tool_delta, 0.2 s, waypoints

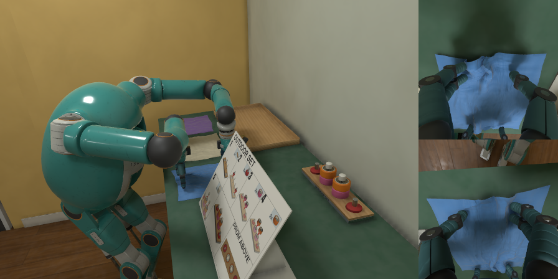R -163 638 994, -1 100 2, -18 -2 98, 75, tips 0 -47 145, 12 46 147, -12 45 146. L 28 637 1034, 0 100 0, 18 0 -98, 75, tips 0 47 145, 12 -45 147, -12 -46 147. Base. Camera 667, -4 43 90, 100 9 0

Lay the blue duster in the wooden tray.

R499500507501500500501t500500500i500500500m500500500 L499501506499500500501t500501501i500500500m500500500 B500500500
